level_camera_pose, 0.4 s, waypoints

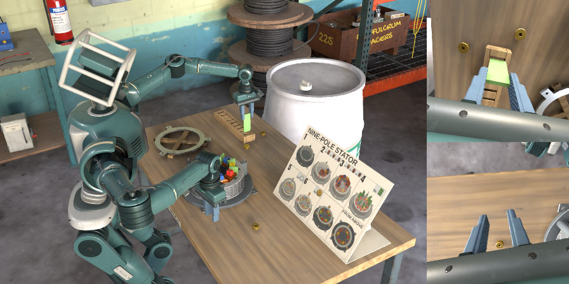R -55 996 1150, 1 100 0, -59 0 81, 30. L 100 998 1813, 1 100 0, -89 1 -45, 33. Base. Camera 1130, -3 53 85, 100 5 0
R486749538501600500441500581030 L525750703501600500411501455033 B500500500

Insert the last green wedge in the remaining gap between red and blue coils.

R486749537 L520734683501600500402500482026
